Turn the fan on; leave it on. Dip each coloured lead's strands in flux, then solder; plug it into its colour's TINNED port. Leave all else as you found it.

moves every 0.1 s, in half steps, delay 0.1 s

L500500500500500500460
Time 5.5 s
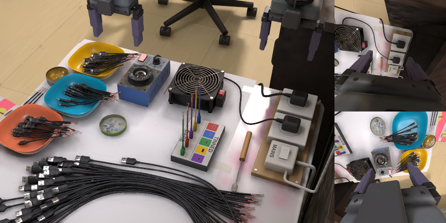C545 R468654468500600500408500539094e474603558 L562652450500600500592500461094e590604535

L496500502500500500460
L491500504500500500460
L482500508
L470500512
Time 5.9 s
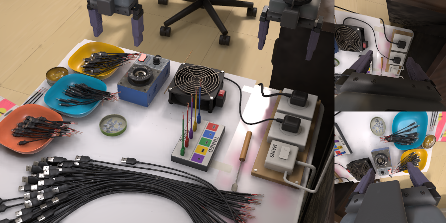C545 R468654467500600500408500539094e474603558 L561652450500600500592500461092e591604535

L467500514500500500460
L466500516500500500460
L473500513500500500460
L480500508500500500460
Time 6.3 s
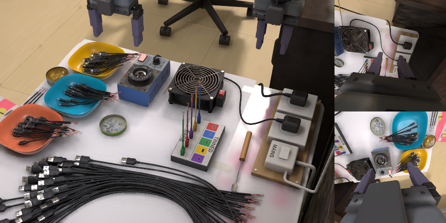C545 R468654467500600500408500539094e474603558 L554652453501600500592499461035e592604535

L488500503500500500472
hold
L500500500
hold
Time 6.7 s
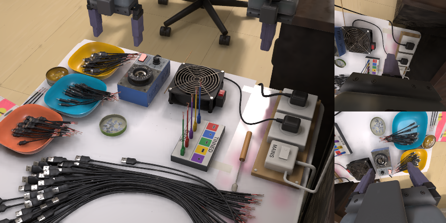C545 R468654467500600500408500539094e474603558 L552652454501600500592499461000e592604535

hold
B505500504
B517500514
B532499526
B545499537
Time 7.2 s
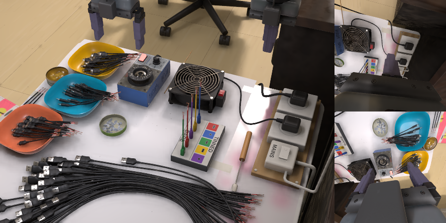C545 R469655463500600500407500536094e472603554 L553653452501600500593499464000e591604533

B553500543
B555500544
L503500501 B549500539
B538500531
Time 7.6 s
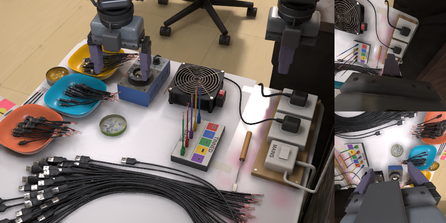C545 R473654432500600500403500524094e466603526 L559652432501600500597499476000e586604520

B523500519
hold
hold
hold
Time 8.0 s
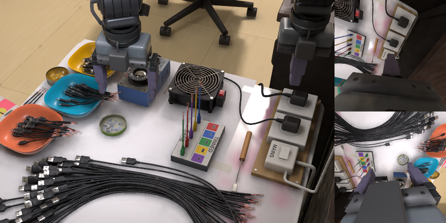C545 R477654421500600500402500519094e464603511 L561652425501600500598499481000e584604513

hold
hold
hold
hold
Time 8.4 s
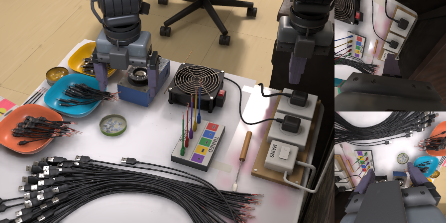C545 R477654422500600500402500519094e464603512 L561652426501600500598499481000e585604513

R499500503494498502460 L499502503493514499500
R499500498486494504460 L501502502483530501500
R498500501480488504460 L500502504476546499500
R499500503474486506500 L497504508468560496500
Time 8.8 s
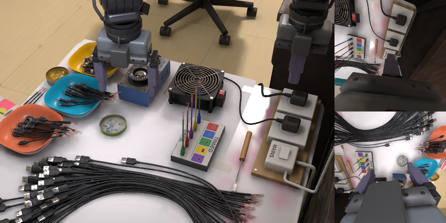C545 R476654421498600493401499516094e462603514 L562652426500600492594497466000e586604517

R499500503468482507500 L496504506458576492500
R498498501464478506460 L492502506452588490500
R501498502463476505460 L488502507451592486500
R501498502465474504466 L482500508452592483500e656440489
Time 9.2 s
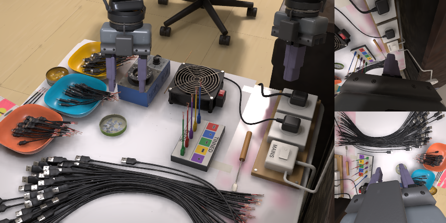C545 R476654422496595468400496502043e450604523 L560653428492592462558473423000e602599528

R502498499467472503500 L480500508451592481500e627440477
R498498501468472502500 L474500511450590478500
R500498504470472500500 L471500514450588473500
R503498503473470498500 L471498514450588473500
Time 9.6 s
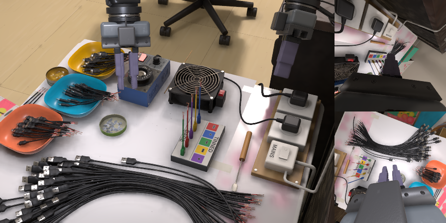C545 R476653423503584446402491482016e432600530 L555653430472577443493439421000e631587523

R507498501476470499500 L469498513449586471500
R509498501478470498500 L468498516451584471500
R507500501480470498500 L463498520451582471500
R509500501482468499500 L463502520451580471500
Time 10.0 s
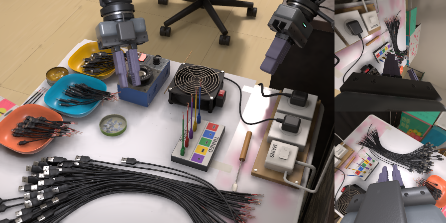C545 R478653423517573433408487462016e422596535 L548653434448563443440425472000e642579514

R513500501486468497500 L462504522454578472500
R514502498488468496500 L464504524455578471500
R516504498490468496500 L466504523456576473500
R519502499493470494500 L468506522459574474500
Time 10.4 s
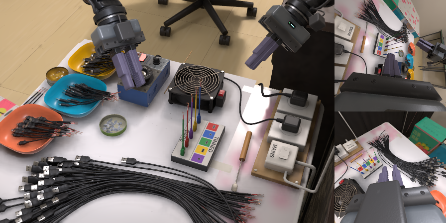C545 R481653423535565432420484443016e416592534 L540654439431559458428442538000e645576504

R522502500498470494500 L471508523461574475500
R522504500498470496500 L473510524464572476500
R520504496500472496500 L477510523467570479500
R521504498504472494500 L479510522470568480500
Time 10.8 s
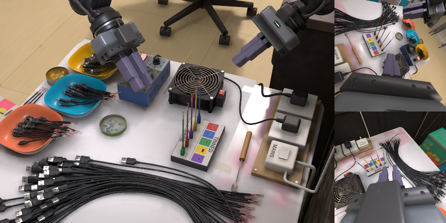C545 R485654423552561441434484426016e413590529 L534656444425563481455472585000e644575492

R523504497507472495500 L480512519473568483500
R523504497508474494500 L482512518477566486500
R521504498510478494500 L486510514482558488500
R519504499511482495500 L490510513487548490500
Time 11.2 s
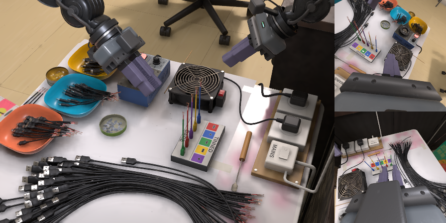C545 R490655422565561456450491414016e413589519 L530658449429571505501494600000e639576479

R517506499509486496500 L492510512491538495500
R516504498507488497500 L493510509494530496500
R513504499506490498500 L495506509497524497500
R510502498504494498500 L496504506497516499500
